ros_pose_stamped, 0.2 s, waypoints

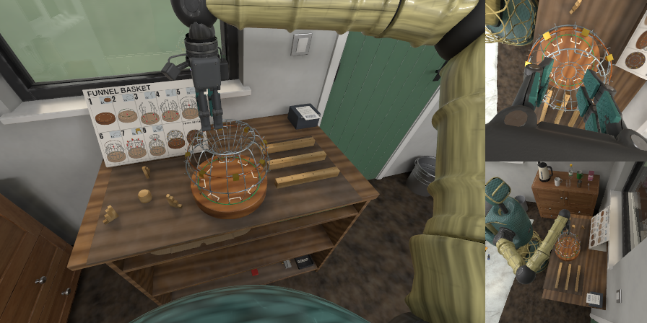R 586 -4 1179, 0 1 -100, 99 11 0, 49. Base. Head -9 44. Camera 131 -14 1459, 71 -11 -70, -16 -99 0
pose: {position: {x: 0.5863, y: -0.0037, z: 1.1789}, orientation: {x: -0.668, y: -0.744, z: -0.003, w: 0.004}}
gripper: {position: 0.0491}
base: {forward: 0.0000, left: 0.0000, turn_left: 0.000}
head: {pan: -0.159, tilt: 0.774}

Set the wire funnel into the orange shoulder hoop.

pose: {position: {x: 0.5617, y: -0.0058, z: 1.2145}, orientation: {x: -0.668, y: -0.744, z: -0.001, w: 0.003}}
gripper: {position: 0.0798}
base: {forward: -0.0001, left: 0.0000, turn_left: 0.000}
